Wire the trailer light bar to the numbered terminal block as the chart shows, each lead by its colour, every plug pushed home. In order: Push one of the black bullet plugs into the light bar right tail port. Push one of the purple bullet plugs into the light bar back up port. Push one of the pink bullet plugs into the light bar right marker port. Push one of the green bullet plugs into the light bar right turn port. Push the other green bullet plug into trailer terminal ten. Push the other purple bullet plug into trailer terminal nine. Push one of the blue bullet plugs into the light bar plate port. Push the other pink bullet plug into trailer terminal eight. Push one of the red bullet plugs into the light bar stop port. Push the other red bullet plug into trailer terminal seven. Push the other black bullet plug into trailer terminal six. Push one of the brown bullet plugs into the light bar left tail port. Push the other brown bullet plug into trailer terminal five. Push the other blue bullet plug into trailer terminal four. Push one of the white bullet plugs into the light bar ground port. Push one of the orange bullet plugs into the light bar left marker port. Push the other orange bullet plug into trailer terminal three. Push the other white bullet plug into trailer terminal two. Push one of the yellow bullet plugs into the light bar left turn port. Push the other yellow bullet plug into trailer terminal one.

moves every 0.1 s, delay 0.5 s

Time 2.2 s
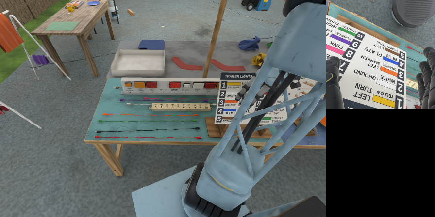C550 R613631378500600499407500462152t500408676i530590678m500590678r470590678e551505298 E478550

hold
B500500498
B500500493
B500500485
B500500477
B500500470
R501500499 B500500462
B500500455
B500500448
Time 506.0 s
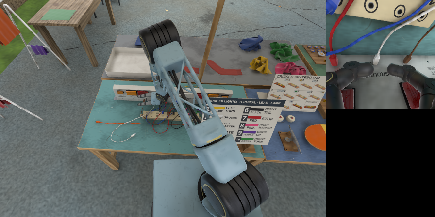C557 R485747428474588541404479485023t500476658i530624657m500522660r470625657e499576365 E498557

R436506480500472491500
R444505482499474493500
R450504484498476494500
R451503486498477496500e539520536
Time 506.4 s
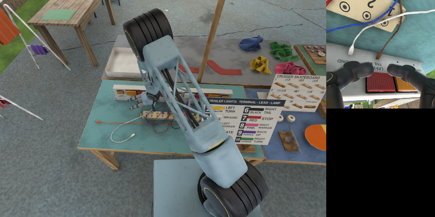C557 R468737418473589536408487462023t500476658i530624657m500522660r470625657e490566354 E498557

R450503486497477498500e537528536
R447504483497476499500e533537535
R444505482496475500500e531548535
R440505482496474502500
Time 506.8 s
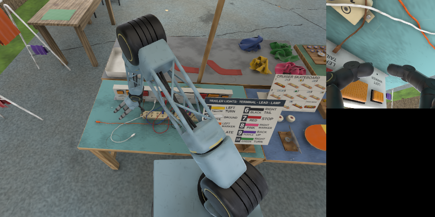C557 R443740409473593525428499430023t500476658i530624657m500522660r470625657e488569354 E498557

R436506481496474504500
R435506479497475505500
R440506480499479505500
R450505484501484504500
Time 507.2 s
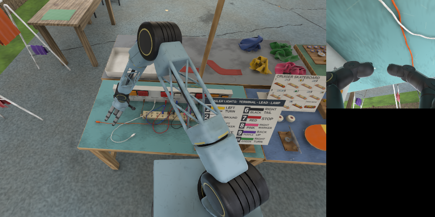C557 R422741402472595514455500411023t500476658i530624657m500522660r470625657e500579367 E498557

R471503490501491503500
R490501496
hold
hold
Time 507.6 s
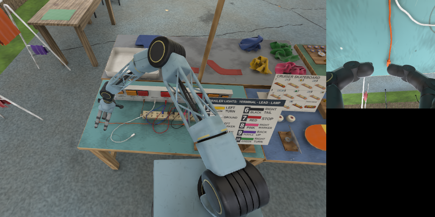C557 R397743394468595498490495401023t500476658i530624657m500522660r470625657e505602376 E498557

hold
hold
R500517499
R500534498
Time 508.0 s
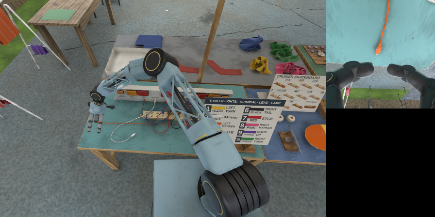C557 R383744390465594494505495400023t500476658i530624657m500522660r470625657e500612376 E498557

R499547497
R498543499
R497532498
R494520498
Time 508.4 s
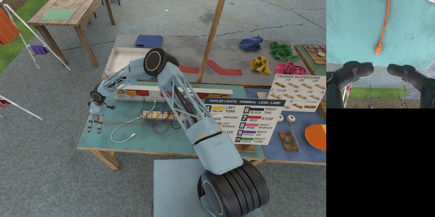C557 R383744390465593494505495400023t500476658i530624657m500522660r470625657e500611376 E498557

R493509499
hold
hold
hold
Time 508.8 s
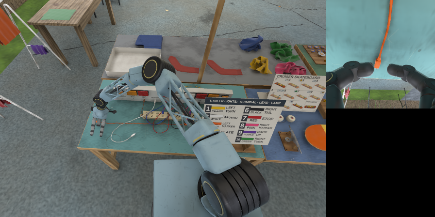C557 R383759389465593493505495400023t500476658i530624657m500522660r470625657e497623375 E498557

hold
R500500500
R499501500
R499502500
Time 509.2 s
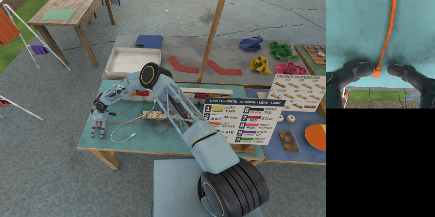C557 R381765389465593494505495400023t500476658i530624657m500522660r470625657e494628374 E498557

R498503499
R498503499
hold
Rt500502501m500496500
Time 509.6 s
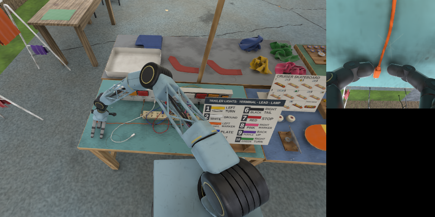C557 R381765389464593494505495400023t500476658i530624657m500522660r470625657e494628374 E498557

Rt500503501m500495500
Rm500495500
R499503499t500503501m500495500
Rt500503501m500495500
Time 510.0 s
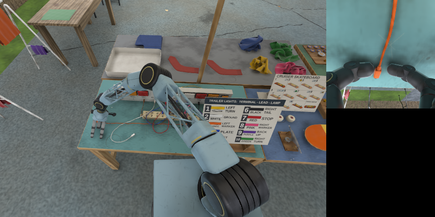C557 R380765389464593494505495400022t500476657i530625657m500522660r470625657e493629374 E498557

Rt500503501m500495500
Rt500503501m500495500
R500504498t500503501m500495500
Rt500503501m500495500
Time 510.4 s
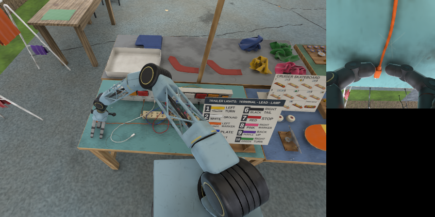C557 R380765389464593494505495400016t500478657i530625656m500518660r470625657e493629374 E498557

Rt500501500i500499501m500497498r500499501
Rt500504498i500493506m500492495r500494505
Rt500507496m500487491r500493506
Rt500508496i500493506m500486491r500493506
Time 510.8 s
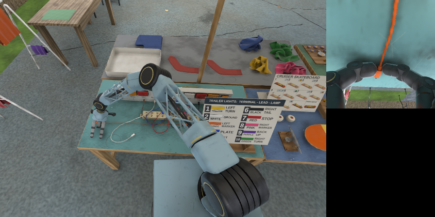C557 R380765389464593494505495400007t500481657i530625656m500512660r470625657e493629374 E498557

Rt500509496i500493506m500485491r500492506
Ri500493506r500492506
Ri500492506r500492506
Rr500492505
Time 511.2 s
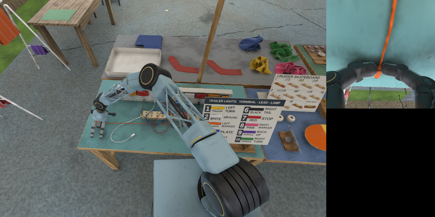C557 R380765389464593494505495400005t500482657i530625657m500510660r470623658e493629374 E498557

R498503500i500492506r500492505
R488496501
R474486502i500492506r500494504
R457475503502502501500i500492506r500495503
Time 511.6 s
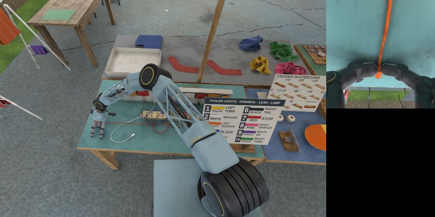C557 R380765389465593493505495400005t500482657i530623658m500510660r470614666e493630374 E498557

R446468502502504501500t500506497i500492505m500489494
R438464501502506501500t500504498i500492505m500493496r500499500
R436463499502508500500i500492505r500499500
R441455498502509501500t500505497i500492505m500491495r500499500
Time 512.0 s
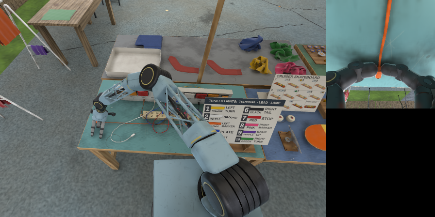C557 R378765389465593493505494400004t500482657i530620660m500510660r470605672e493630373 E498557

R450446498503509501500t500506497i500492504m500490494r500497501
R462436499503509501500t500507496i500492504m500489493r500497501
R471432497503509501500t500508496i500493504m500487493r500497501e483465484
R479429497502510501500t500507496i500495503m500489493r500497501
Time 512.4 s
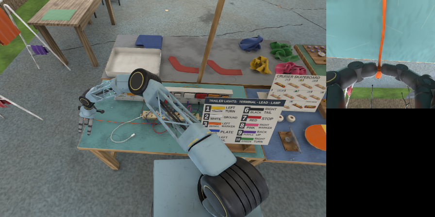C557 R359754390464593496500495400004t500482658i530609668m500510660r470600675e480630365 E498557

R484427498502510501500t500508496i500496502m500487493
R490425499501511501500t500509495m500486491
R494426498501512502500m500485491
R498426498501514502500t500510495m500484491
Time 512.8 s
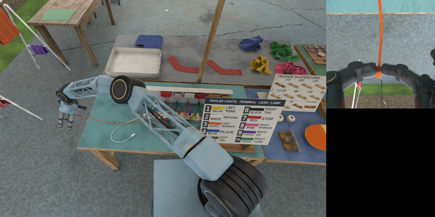C557 R338733389463593502488498401004t500482658i530600673m500510660r470597675e465625353 E498557

R501425498501514502500e507449489
R502424498501514502500e507453488
R503425500501514502500
R506427500501514502500
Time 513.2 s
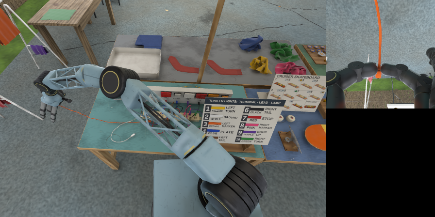C557 R331705389463592510474500403004t500482658i530595676m500510660r470594676e463607348 E498557

R512427500501515502500
R523430500501517501500
R534435502500520499500
R545443504499523498500
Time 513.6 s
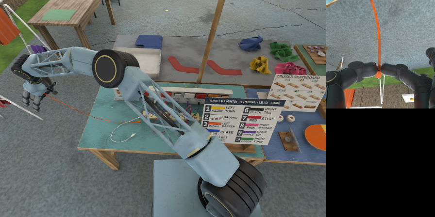C557 R331675388463591519456501410004t500483658i530594676m500510661r470594676e465586344 E498557

R552450506498525498500e526457487
R557454507497526498500
R557453507496526497500
R551448507496525497500
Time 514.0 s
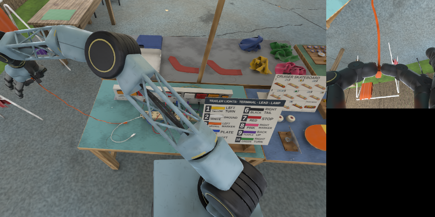C557 R336646389465589528438500422004t500483658i530594676m500510661r470594676e470567337 E498557

R543444507495524497500
R529444506495522497500
R517449505496519498500
R506461502497514498500
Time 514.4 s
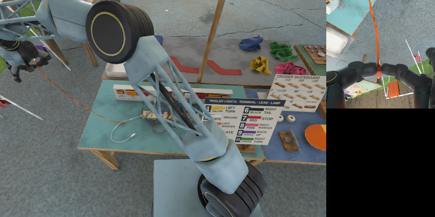C557 R355625391477590536416500446004t500483658i530594676m500510661r470594676e481548331 E498557

R502473500498509498500
R501486501498505499500
R501495501
R501500501500500499500t500507496m500488493
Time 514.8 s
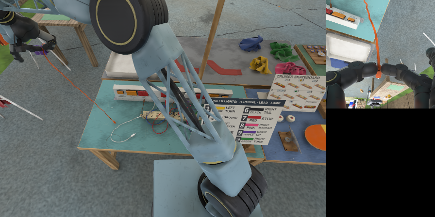C557 R373603394491593537403499477004t500483658i530594676m500510661r470594676e487539326 E498557

R500501500t500505497i500499500m500492495
hold
Ri500501500
Ri500501500
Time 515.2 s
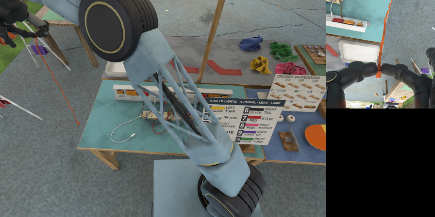C557 R375591394497594534400500491004t500483658i530594676m500510661r470594676e482542324 E498557

hold
hold
hold
hold
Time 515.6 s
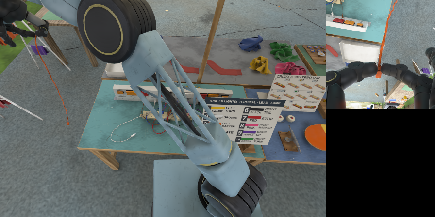C557 R375591394498594534400501491004t500483658i530593676m500510661r470594676e481543324 E498557

hold
hold
hold
hold
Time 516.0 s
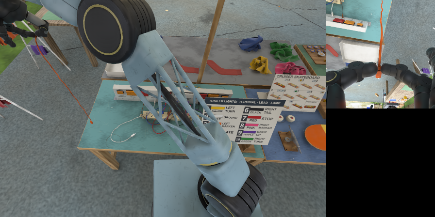C557 R375591395498594534400501491004t500483658i530594676m500510661r470594676e481543324 E498557

hold
hold
hold
hold
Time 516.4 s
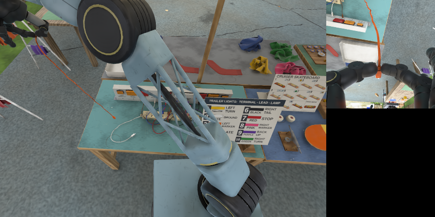C557 R375591395498594534400501491004t500483658i530594676m500510661r470594676e481543324 E498557

hold
hold
hold
hold
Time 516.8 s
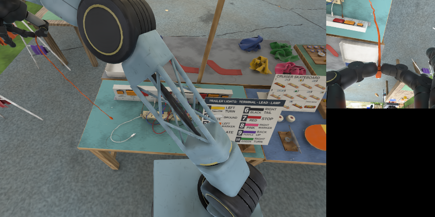C557 R375591395498594534400501491004t500483658i530594676m500510661r470594676e481543324 E498557

hold
hold
hold
hold
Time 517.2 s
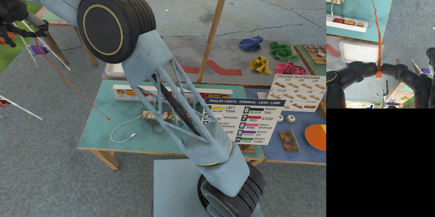C557 R375591395498594534400501491004t500483658i530594676m500510661r470594676e481543324 E498557

hold
hold
hold
hold
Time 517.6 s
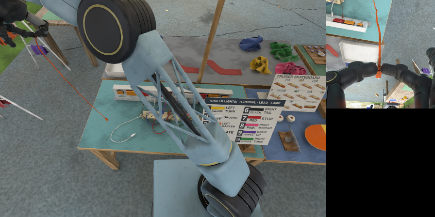C557 R375591394498594534400501491004t500483658i530594676m500510661r470594676e481543324 E498557

hold
hold
hold
hold
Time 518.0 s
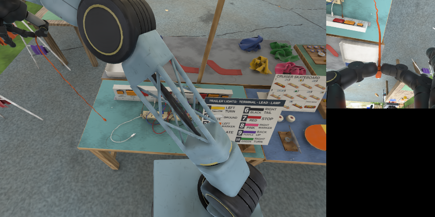C557 R375591395498594534400501491004t500483658i530594676m500510661r470594676e481543324 E498557

hold
hold
hold
hold
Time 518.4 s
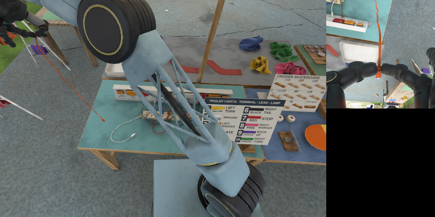C557 R375591395498594534400501491004t500483658i530594676m500510661r470594676e481543324 E498557

hold
hold
hold
hold
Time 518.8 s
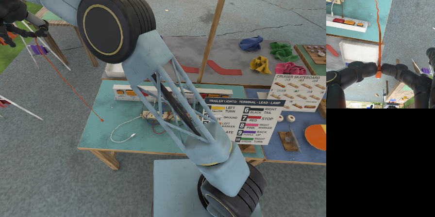C557 R375591395498594534400501491004t500483658i530594676m500510661r470594676e481543324 E498557

hold
R501513500
R501528497
R501543486501499498500
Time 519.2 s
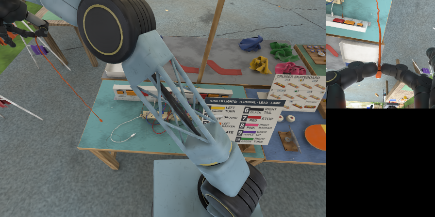C557 R375591395498594534400501491004t500483658i530594676m500510661r470594676e481543324 E498557

R502547473503498496500t500506497m500491495e508490494
R506546461505497495500t500507496m500489494e511483488
R510541458506496497500t500508495m500488492e513478482
R517540461507496499500t500509495m500486492e516475479
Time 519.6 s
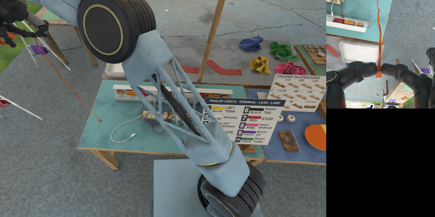C557 R375592395498594534400501491004t500483658i530595676m500510661r470594676e481543324 E498557

R524542467507496500500t500510494m500485490
R530544473507496501500m500484490
R536547479506497503500
R541549483505498506500
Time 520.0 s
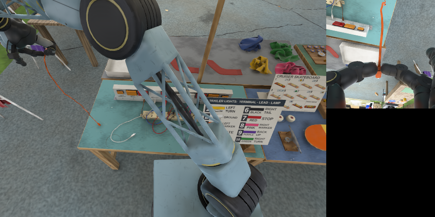C557 R376610386501593538401506489004t500483658i530594676m500510661r470594676e485539322 E498557

R546550490503499508500
R549550497500500509500
R552549505498501509500
R552548512496503509500
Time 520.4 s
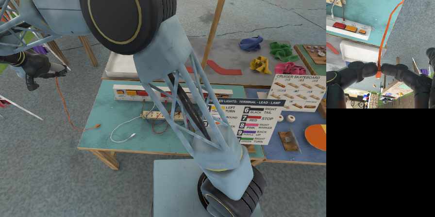C557 R384627372499588548402508484004t500483658i530594676m500510661r470594676e492529314 E498557

R548549517494505509500
R541552522493507508500
R531556529493508506500e491518530
R519558534493509505500
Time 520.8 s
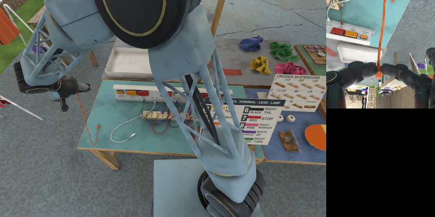C557 R401647368490585552402499483004t500483658i530594676m500510661r470594676e500521308 E498557

R506558539494508502500
R497557541496507500500
R490556541498504499500
R489556541
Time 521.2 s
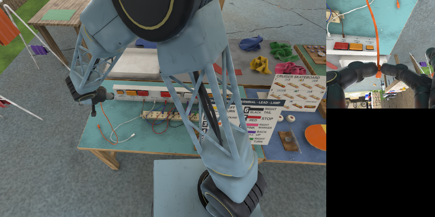C557 R420667374482586547402485490004t500483658i530594676m500510661r470594676e503521311 E498557

R489557540
R489558538
R490559536e475555526
R490560534e478557525
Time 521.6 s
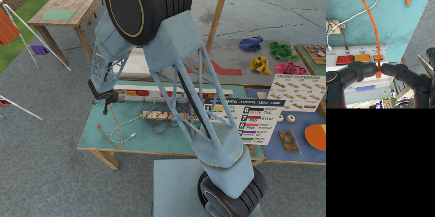C557 R424691388484589542402482502004t500483658i530594676m500510661r470594676e494535327 E498557

R492562533
R492561532
R493560532
R495555532
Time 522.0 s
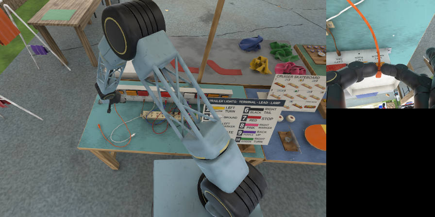C557 R420714404486590541402483504004t500483658i530594676m500510661r470594676e484555341 E498557

R498545529
R499531523
R499515514
hold
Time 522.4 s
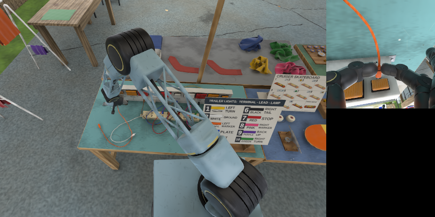C557 R417739417486590541402483504004t500483658i530594676m500510661r470594676e477579351 E498557

hold
Rt500508495m500488493
Rt500505497i500499500m500492496
hold
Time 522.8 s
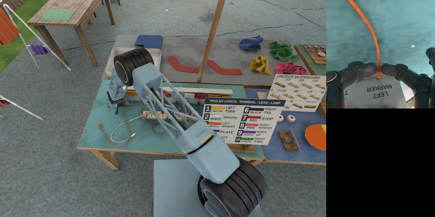C557 R417759428486590541402483504004t500483658i530594676m500510661r470594676e476600359 E498557

hold
R499499500i500501500
hold
hold
